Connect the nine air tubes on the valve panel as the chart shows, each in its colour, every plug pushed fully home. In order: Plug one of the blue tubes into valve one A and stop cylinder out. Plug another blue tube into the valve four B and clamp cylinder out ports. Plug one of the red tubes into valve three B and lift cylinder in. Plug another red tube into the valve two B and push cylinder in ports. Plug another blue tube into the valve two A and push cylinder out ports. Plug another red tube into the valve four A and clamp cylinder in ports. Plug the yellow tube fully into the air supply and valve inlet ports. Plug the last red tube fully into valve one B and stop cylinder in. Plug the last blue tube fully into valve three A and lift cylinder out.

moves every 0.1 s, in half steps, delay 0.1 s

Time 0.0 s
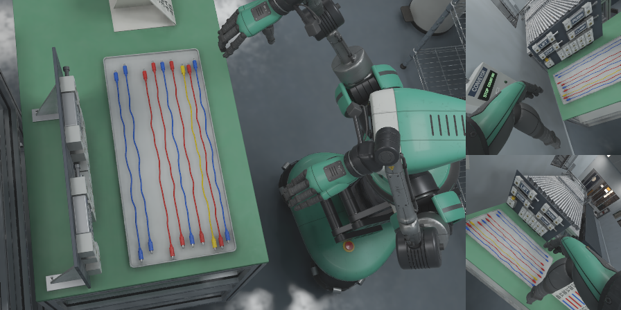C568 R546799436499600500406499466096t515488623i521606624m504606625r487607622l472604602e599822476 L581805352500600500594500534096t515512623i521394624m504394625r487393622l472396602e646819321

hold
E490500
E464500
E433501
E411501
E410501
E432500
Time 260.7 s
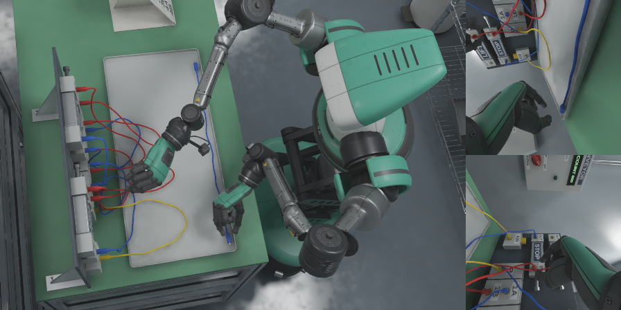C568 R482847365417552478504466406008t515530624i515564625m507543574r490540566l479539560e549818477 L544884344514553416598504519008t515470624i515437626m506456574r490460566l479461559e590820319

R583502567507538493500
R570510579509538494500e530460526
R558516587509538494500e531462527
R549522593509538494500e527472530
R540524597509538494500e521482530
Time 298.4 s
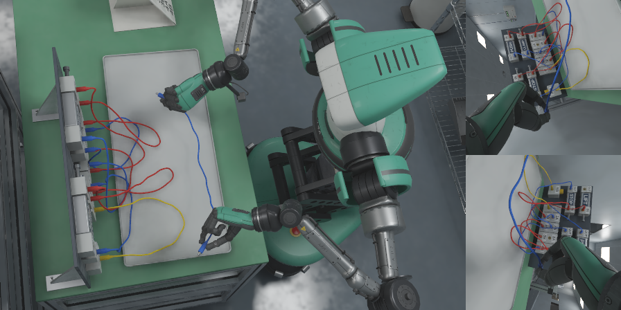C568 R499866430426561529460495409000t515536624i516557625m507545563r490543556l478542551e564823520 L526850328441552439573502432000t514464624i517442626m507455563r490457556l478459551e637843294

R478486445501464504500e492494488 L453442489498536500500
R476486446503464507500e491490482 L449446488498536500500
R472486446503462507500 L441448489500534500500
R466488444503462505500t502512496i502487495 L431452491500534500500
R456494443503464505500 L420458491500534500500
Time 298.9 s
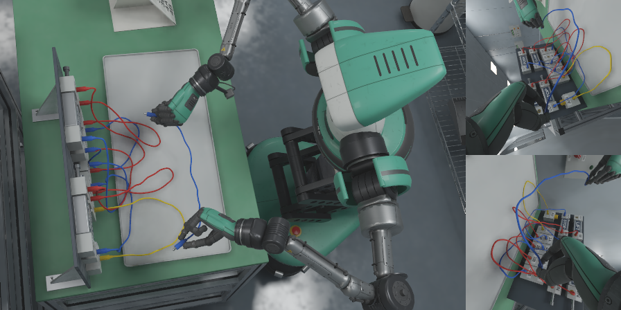C568 R492862415418557504492497400000t515536624i516557625m507545563r490543556l478542551e562821516 L511835326425552459548501412000t514464624i517442626m507455563r490457556l478459551e632837295

R442500442503464505500 L412466489500534500500
R424508449502468502500 L406476490500532500500e413470530
R408514460502476502500e459520441 L402486491498526502500e405476538
R408520472499486504500e449568459 L408492492498520502500e408486543
R415528487500492502500 L420502494500514502500t503486495i501513495m500500499e419498541
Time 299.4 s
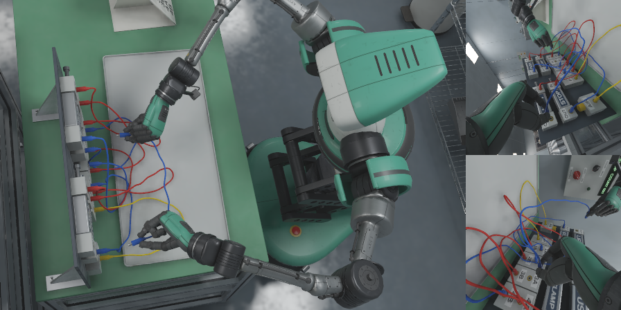C568 R474863401418554484519500402000t515536624i516557625m507545563r490543556l478542551e555820502 L487828324417553481523500403000t514464624i517442626m507455563r490457556l478459551e610829302

R431522497500494500500 L437502498500510502500
R453516499 L458502496500506502500
R473510501 L476500497t503489497i502511497
L490500498t502493498i501507498
Lt502494498i501506498m499500501r500500501l501500501
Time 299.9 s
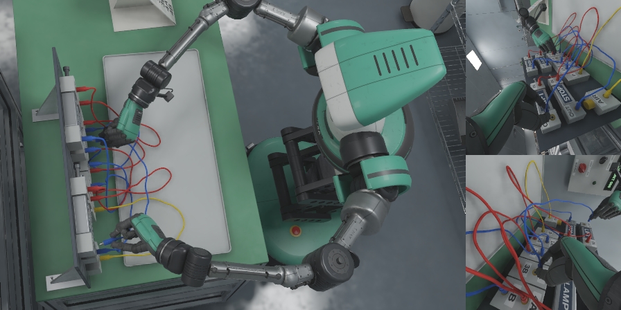C568 R460867400418554481522500403000t515536624i516557625m507545563r490543556l478542551e546835496 L474829323416552487516500401000t515463624i516442626m507455563r490457556l478459551e594829311

Lm499501502
Lt501493498m500501503r500501502l501500502
hold
hold
R506492501 L496506499
R510484502 L493514497
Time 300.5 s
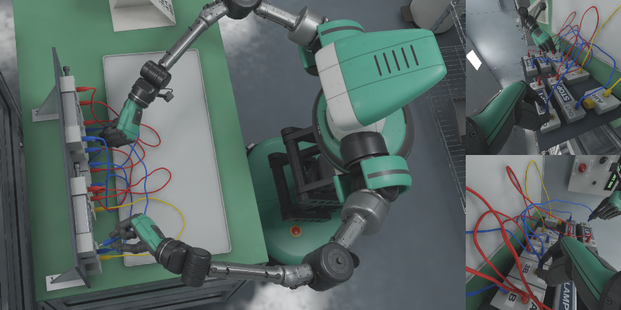C568 R460867400418554481522500403000t515536624i516557625m507545563r490543556l478542551e546835496 L474829323416552486516500401000t515464624i516441626m507456565r490458558l479459553e594829311

R510486502 L491516496
L491512496
L488506498
L488502498
R500500500 L486500497
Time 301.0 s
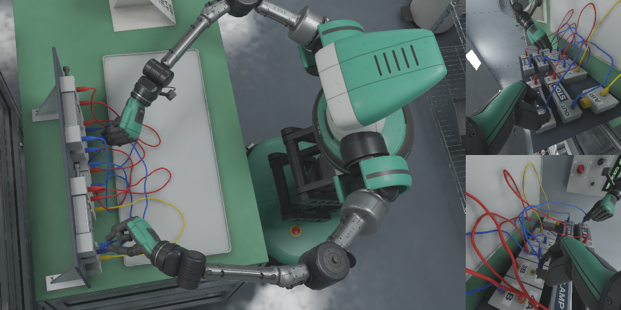C568 R462865400418554481522500403000t515536624i516557625m507545563r490543556l478542551e547834497 L471832322416552486516500401000t515464624i516441626m507456566r490458558l479459553e592830312

L486500497t499493498i501508498
Lt498493498i502510497
Lt498492498i502511497m500499499r500499499l500500499
Lt501497499i501505498
Lt500503501i499498501m499501509r500502508l500502507
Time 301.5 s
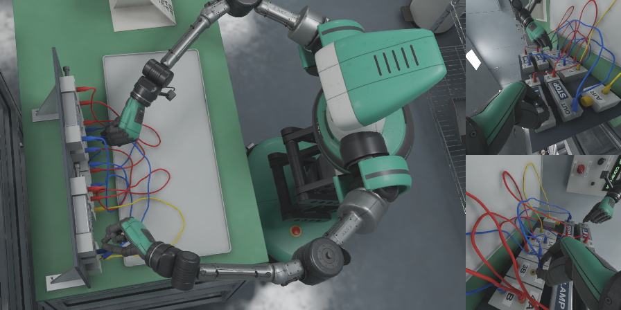C568 R461865400418554481522500403000t515536624i516557625m507545563r490543556l478542551e547834497 L468833322416552486516500401000t515459623i517447624m507456565r490458558l479459553e589830315

Lt500500501i500501501
L500498500
Lt500497501i500503500
Lt500499499
Lt500493497i501508497m500500499r500500499l501500499
